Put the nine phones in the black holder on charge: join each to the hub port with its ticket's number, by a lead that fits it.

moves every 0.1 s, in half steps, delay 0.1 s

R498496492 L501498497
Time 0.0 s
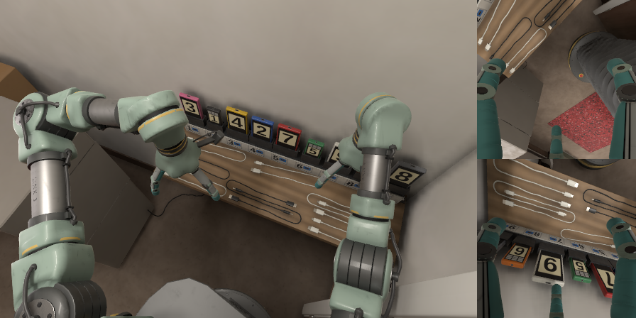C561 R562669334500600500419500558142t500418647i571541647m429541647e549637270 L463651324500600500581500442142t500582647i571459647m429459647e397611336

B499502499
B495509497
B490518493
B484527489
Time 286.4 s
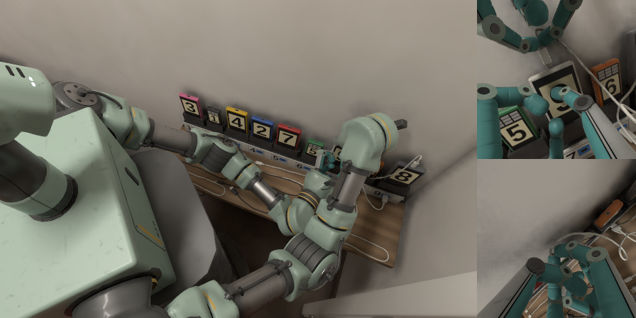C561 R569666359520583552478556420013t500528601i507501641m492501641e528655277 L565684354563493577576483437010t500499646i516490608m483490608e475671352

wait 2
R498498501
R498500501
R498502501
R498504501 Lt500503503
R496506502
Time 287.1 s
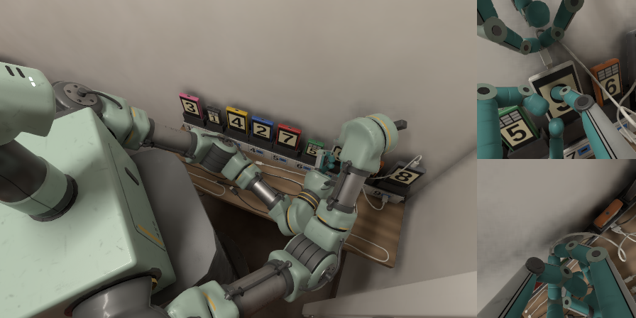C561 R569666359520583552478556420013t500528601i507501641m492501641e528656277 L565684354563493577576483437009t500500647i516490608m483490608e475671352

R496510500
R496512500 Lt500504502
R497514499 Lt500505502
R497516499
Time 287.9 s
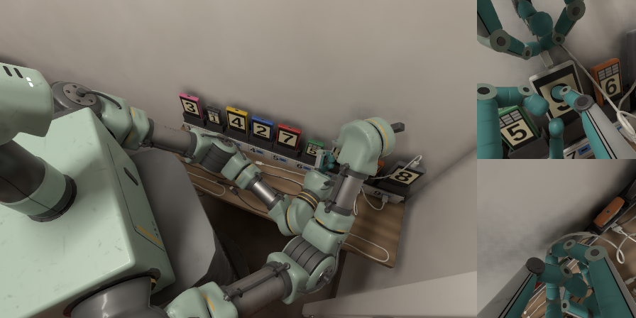C561 R569668358520582553478556420013t500527599i507497639m492496639e528657276 L565684354563493577576483437010t500501647i516490608m483490608e475671352

Rt500500501i491504498
hold
Rt500501502
Lt500502501
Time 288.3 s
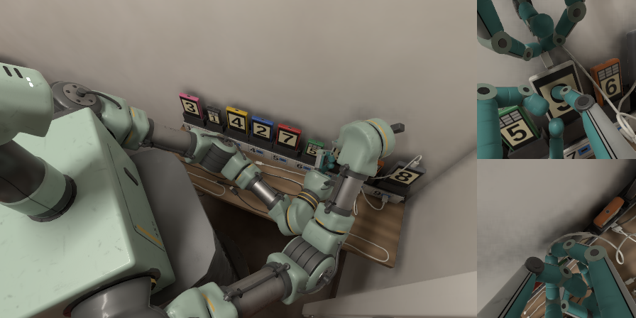C561 R569668358520582553478556420014t500528601i507496639m492496639e528657276 L565684354563493577576483437010t500501647i516490608m483490608e475671352

hold
hold
R497512499e493508503
R496516497 Lt500501501
R496522497
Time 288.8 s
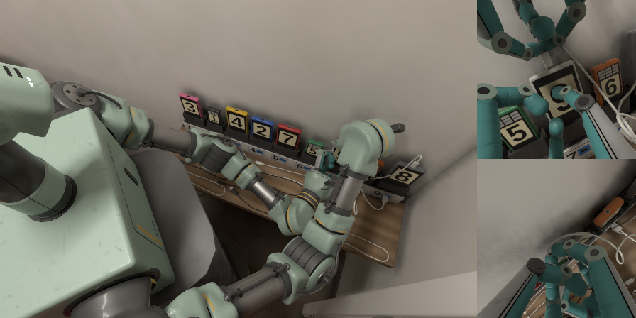C561 R569669358520582553478556420014t500528602i507496639m492496639e527658276 L565684354563493577576482437010t500501647i516490608m483490608e475671352

R498526496
R498526496
R496526497
hold
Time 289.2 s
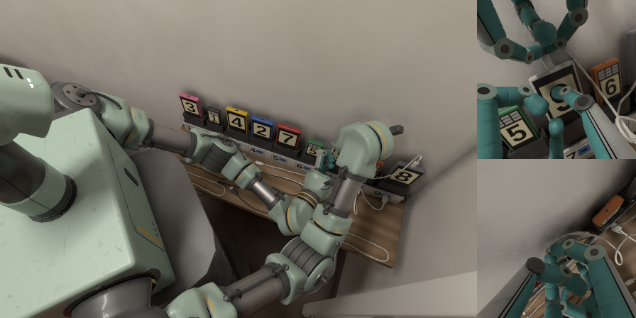C561 R569670358520582553479557421015t500528602i508495638m492494638e527659275 L565684354563493577576482437010t500500647i516490608m483490608e475671352

R498520501m508505499 Lt500501501
R499512503t500499497
R500504504
R498494505 Lt500501501
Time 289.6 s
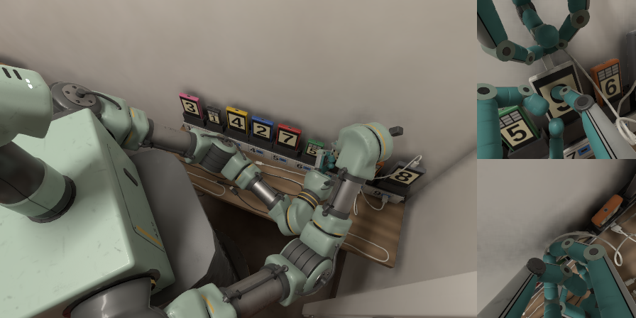C561 R569670358520582553478557421016t500528600i508494638m493493638e527659275 L565684354563493577576482437010t500500647i516490608m483490608e475671352

R499490507 Lt500501501
R498488505
R498490505
R497494504t500500501
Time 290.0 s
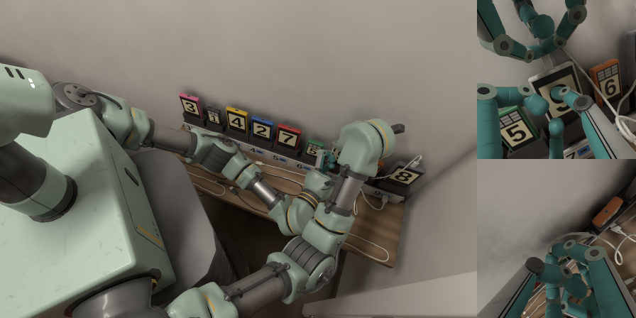C561 R569669358520583552478556420012t500527599i507499640m492498640e528657276 L565684354563493577575482437010t500499647i516490608m483490608e475671352

Rt500501502i491501496
Rt500501502i490500495m509501496
Rm509502497
Rt500499498 Lt500502501
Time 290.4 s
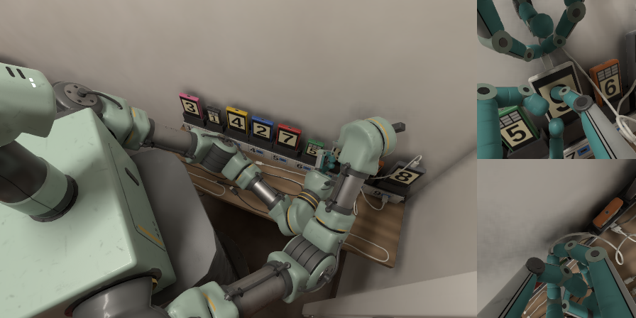C561 R569668358520583552478556420013t500528601i507500641m492499641e528657276 L565684354563493577575482437010t500500647i516490608m483490608e475671352

Ri508504502m492504502
Ri506503499m494503499
Ri506503499m494503499 Lt500502501
Ri507504501m494504500
Rt500500501i508507505m491508505
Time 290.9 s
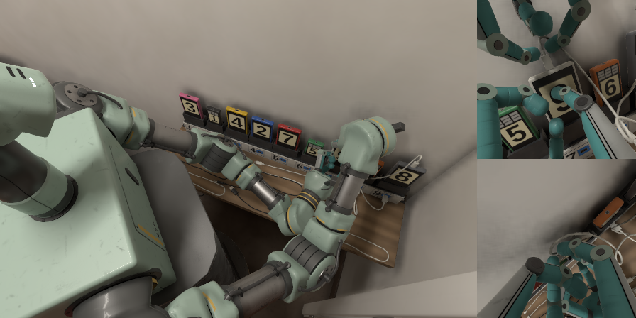C561 R569668358520583552478556420020t500527599i513503640m487502640e528657277 L565684354563493577575482437010t500500647i516490608m483490608e475671352

Rt500501501i504506504m496506504
Rt500501502i501504503m499504503
Rt500501502i500502502m501502502
Rt500501502i500501502
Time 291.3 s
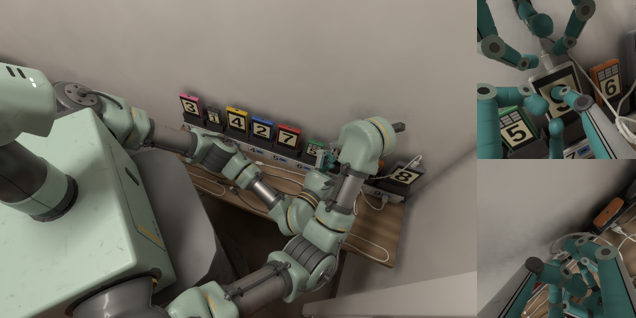C561 R569668358520583552478556420031t500529602i519510646m482510646e528657277 L565684354563493577576482437009t500500647i516490608m483490608e475671352

hold
Rt500500501m500500501 Lt500502501
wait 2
R496496497
R495494494502500499500 L497498504
R490492485507500497500 L493498499
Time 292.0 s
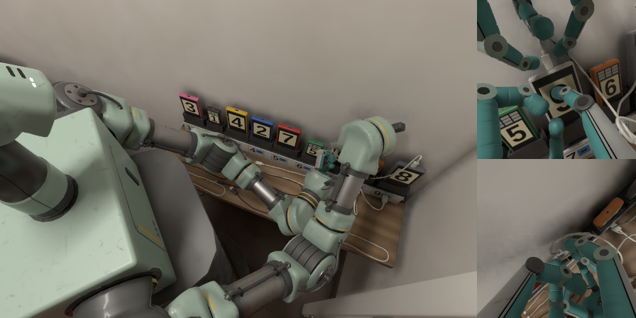C561 R569668358520583552478556420031t500528603i519510647m481510647e528657276 L565684354563493577576482437009t500500647i516490608m483490608e475671352

R487488477514500493500 L489498490
R482486471524500491500e478550455 L479500479
R477486467531502490500e469560450 L469500468497502499500t500499500
R468494466525508497500e465556459 L452502465491504500500
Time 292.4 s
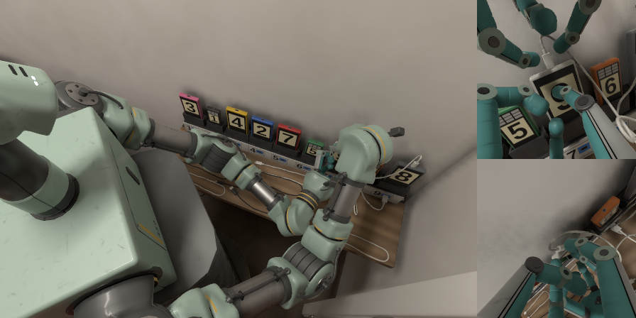C561 R568667355523577559480563425031t500529602i519510647m482510647e525664270 L564684352563493578576482437010t500502647i516490608m483490608e474672351

R457502472516514506500 L438504468483506502500t500499499
R448514479502522519500 L423508479473510504500
R440522487492526529500 L412510489465512506500
R436526491485528534500 L405512497458516505500
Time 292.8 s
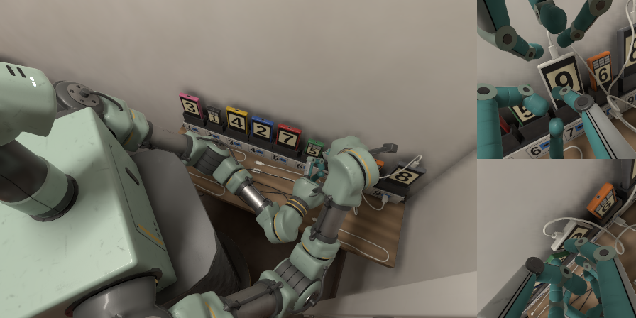C561 R561668350525573563471568433031t500529602i519510647m482510647e520670267 L554686347566502575573477436010t500500647i516490608m483490608e465679355

R436528491482528536500e485504529 L402512499456516506500e421536558
R436528491482530537500 L402512499456516506500
R435528489482530537500 L403512498456516506500
R437528488482530537500 L403512498456516506500
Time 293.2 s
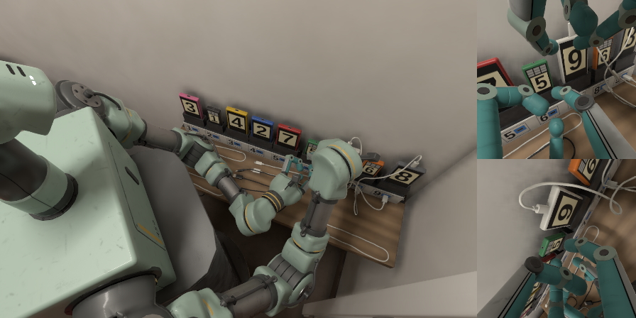C561 R551673349519583553448554434031t500528603i519510647m482510647e518671271 L539689347572522566568464437010t500500647i516490608m483490608e451685363

R437528488482530537500e513486500 L403512498456516506500
R437528488481530538500e534474483 L404514500456516506500
R438530488481530538500e549464472 L405516501456516506500
R438530486481530538500e544466476 L409520509456516506500
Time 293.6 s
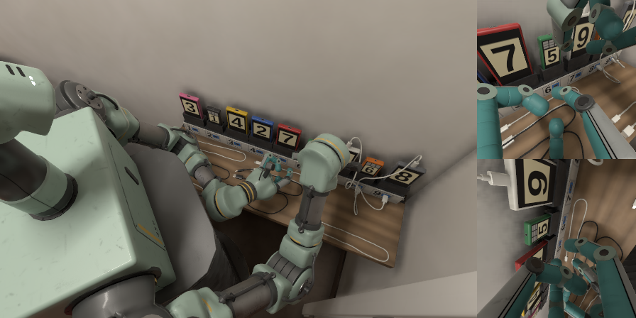C561 R541678347508590542428535439031t500529602i519510647m482510647e522668269 L524692346577539551564451441010t500500647i516490608m483490608e437687372

R438532486482530537500 L411524514456516506500
R439532489483530539500 L416528523454516507500
R442534495483530539500 L417530531454516507500
R444538503482530540500 L419534535454516507500
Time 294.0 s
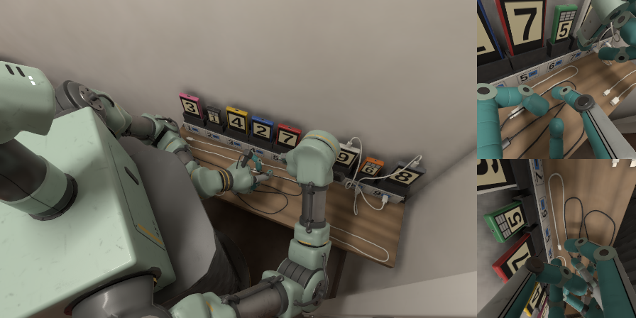C561 R531684345495594532414513450031t500528603i519510647m482510647e526665267 L510697348579552532561439450010t500500647i516490608m483490608e421683386

R446542508481530538500 L420534536456516506500
R449544514482530537500 L420536536456516506500
R449546514482530537500e476516523 L421536538454516507500
R450548515482530537500 L420536536454518507500
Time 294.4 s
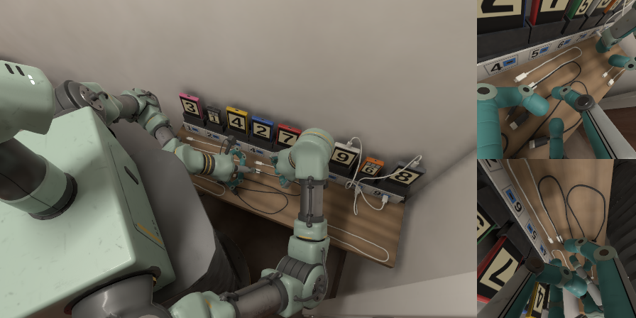C561 R522691346480595525407489466031t500529602i519510647m482510647e524665269 L497703354579560511559429461010t500500647i516490608m483490608e405668404

R450548515482530537500 L422536536454518507500
R451548515482530537500 L424534532456518506500
R451548515484530536500 L430532529461516506500
R451548515484530536500 L444524522469512504500
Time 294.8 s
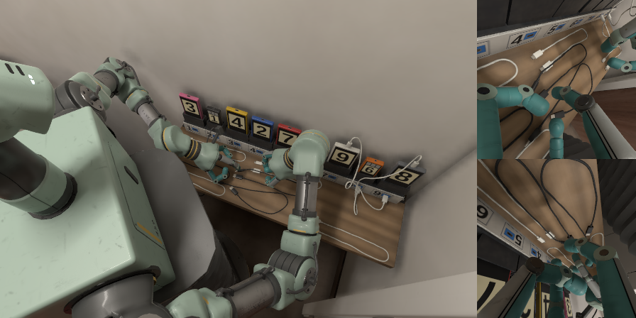C561 R513699349463591520407466484031t500528603i519510647m482510647e519669273 L485710359577563488558423474010t500500647i516490608m483490608e391651414

R451548515484530536500 L460516515477510502500
R451548515482530537500 L477508507486506502500
R451548515482530537500e459522522
R453546514484528536500
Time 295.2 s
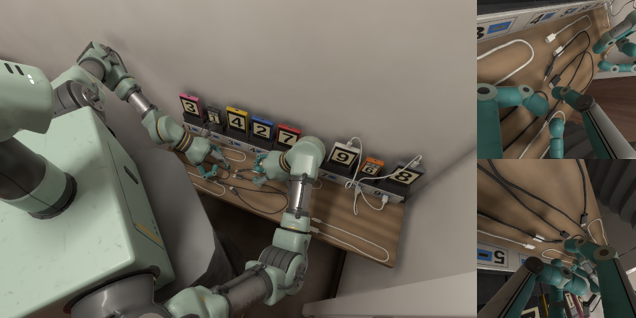C561 R505707352449584519415447503031t500529602i519510647m482510647e514672275 L478713362575562476559421481010t500500647i516490608m483490608e386645416

R455544513485526534500
R464534508488522526500
R474524506491516518500
hold
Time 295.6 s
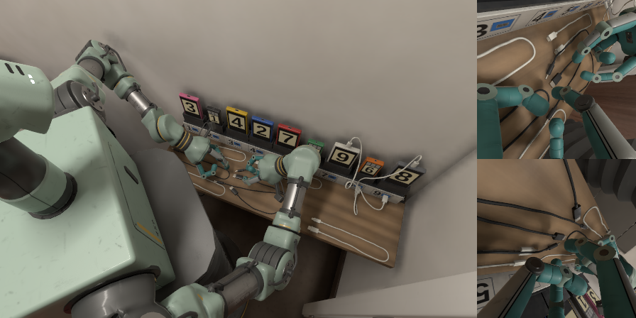C561 R498714354437575520428434519031t500528602i519510647m482510647e508675277 L478713362575562476559421481010t500500647i516490608m483490608e386644416

R491504500498504505500
hold
hold
hold
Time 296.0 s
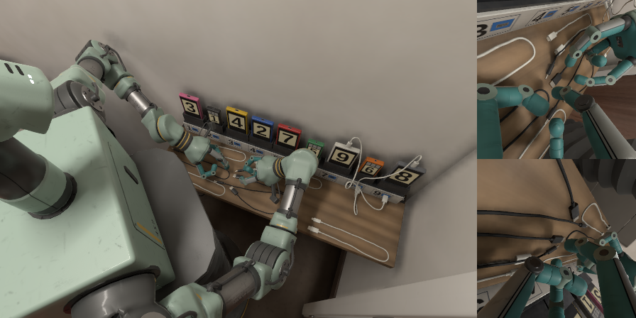C561 R497716355435573521430432522031t500528603i519510647m482510647e508676277 L478713362575562476559421481010t500500647i516490608m483490608e386645416

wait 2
R500496496 L498498496
R502496495 L500498496
hold
R502498495
